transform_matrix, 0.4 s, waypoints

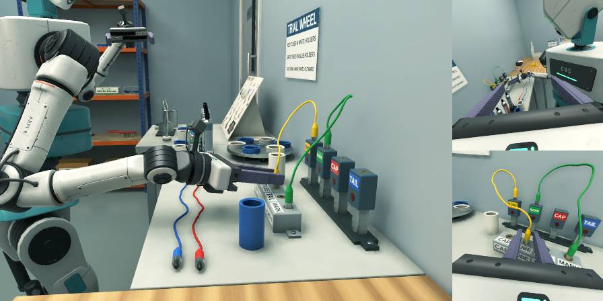R 340 -588 68, 92 -33 -22, -34 -94 0, 30. L 349 46 395, -41 -88 -22, -90 43 -5, 128. Camera -242 -1059 306, 66 71 -23, 73 -68 0
right matrix: 0.204 -0.342 0.917 0.340 -0.077 -0.940 -0.334 -0.588 0.976 -0.002 -0.218 0.068; gripper: 0.030
left matrix: -0.139 -0.900 -0.413 0.349 -0.176 0.433 -0.884 0.046 0.974 -0.050 -0.219 0.395; gripper: 0.128

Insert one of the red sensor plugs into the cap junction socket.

right matrix: 0.593 -0.236 0.770 0.242 0.125 -0.918 -0.377 -0.576 0.795 0.320 -0.515 0.103
left matrix: -0.139 -0.900 -0.413 0.349 -0.177 0.433 -0.884 0.046 0.974 -0.050 -0.219 0.395
